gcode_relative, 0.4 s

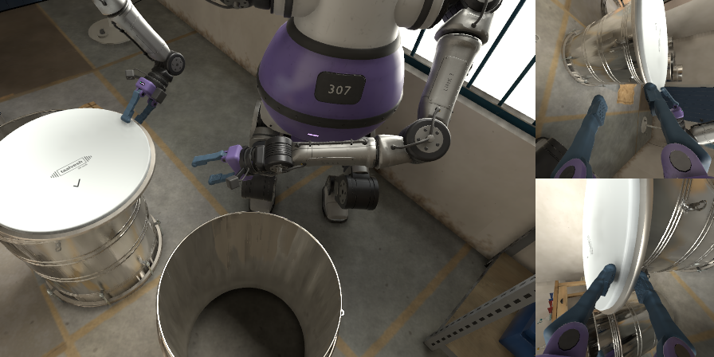R 134 -569 579, 76 -43 -48, -41 25 -88, 29. L 312 -313 600, -7 -87 -49, -4 -49 87, 60. Camera 863 -157 1305, -61 0 -79, -7 100 6

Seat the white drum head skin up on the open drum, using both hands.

T1 G91 G1 X-28.0 Y-75.4 Z-0.1 A-0.2 B0.2 C11.0 S0.0
T2 G91 G1 X-0.1 Y-0.1 Z0.0
